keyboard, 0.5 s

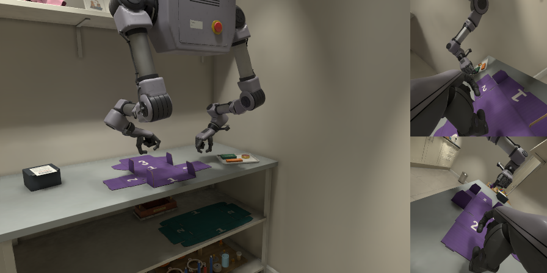R -9 395 1428, -11 99 -8, -80 -13 -59, 17, tips 15 24 109, 23 68 110, 5 44 74, -11 40 66, -27 38 60. L -255 335 1229, 21 97 15, -78 26 -57, 16, tips 16 -25 109, 23 -68 109, 5 -44 74, -11 -40 66, -27 -37 60. Base. Camera 461, 0 21 98, 100 0 0

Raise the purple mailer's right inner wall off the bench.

R> d1 w3 x1
